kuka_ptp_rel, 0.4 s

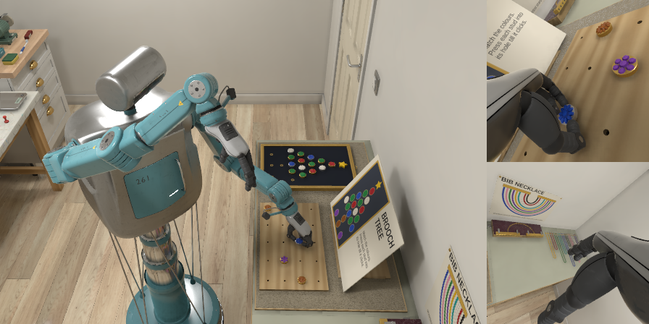R joints 122 -16 -54 38 55 -106 46, 505 55 621, 0 0 -100, 100 0 0, 96, tips 15 -12 123, 21 106 124, 4 106 125. L joints -2 20 6 99 12 -60 14, 425 383 14, 0 0 -100, -97 -26 0, 15, tips 17 -24 106, 17 -66 108, 7 -44 74. Torso joints 457. Base. Camera 1201 -436 1386, -61 45 -65, 61 79 -3

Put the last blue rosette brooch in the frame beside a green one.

R: PTP_REL {A1 0.00, A2 0.01, A3 0.00, A4 -0.07, A5 0.00, A6 0.04, A7 -0.06}
L: GRIP(0.0)
L: SET_thumb({thumb_x 0.9, thumb_y -3.5, thumb_z -0.7})
L: SET_index({index_x 1.0, index_y 3.2, index_z -2.0})
L: SET_middle({middle_x 0.0, middle_y -0.1, middle_z -2.5})
